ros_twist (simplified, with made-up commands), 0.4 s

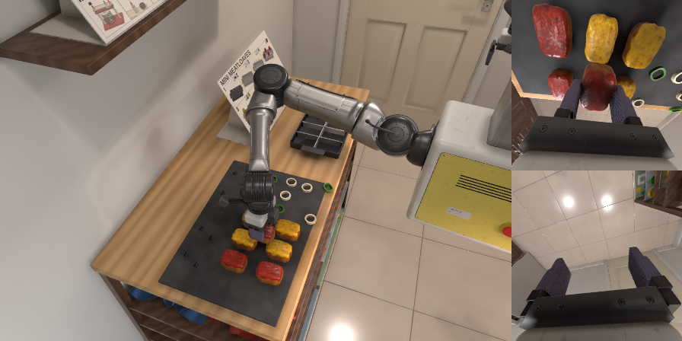R 598 5 300, 0 0 -100, 0 100 0, 94. L -238 498 113, 0 0 -100, 100 6 0, 48. Base. Camera -783 178 992, 60 36 -72, 47 -88 -5

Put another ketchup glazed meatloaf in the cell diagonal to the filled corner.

right_twist: {linear: {x: 0.000, y: 0.000, z: 0.000}, angular: {x: 0.00, y: 0.00, z: 0.00}}
right_gripper: {position: 0.094}
left_twist: {linear: {x: 0.233, y: 0.066, z: 0.004}, angular: {x: 0.00, y: 0.00, z: 0.00}}
left_gripper: {position: 0.044}
cmd_vel: {linear: {x: 0.000, y: 0.000}, angular: {z: 0.000}}
